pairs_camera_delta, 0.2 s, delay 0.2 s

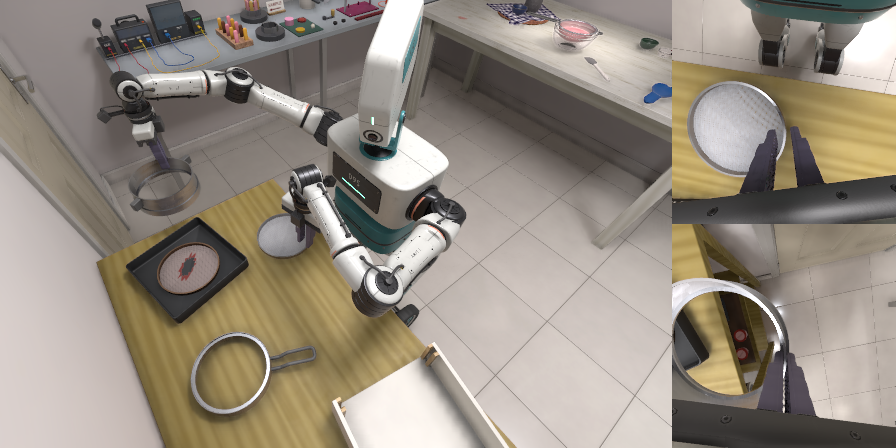R -542 -191 1062, -2 62 78, -29 -75 59, 4. L -90 47 988, -9 58 81, 81 52 -28, 20. Base. Camera 1708, 2 -62 -78

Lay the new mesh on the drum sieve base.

R: position x=+0 y=+0 z=+0 rotation rx=-0.3 ry=+0.0 rz=+0.0 grip=-4 | L: position x=-1 y=+15 z=+22 rotation rx=+0.0 ry=+0.1 rz=-0.1 | base forward=+0 left=+0 turn_left=+0.0
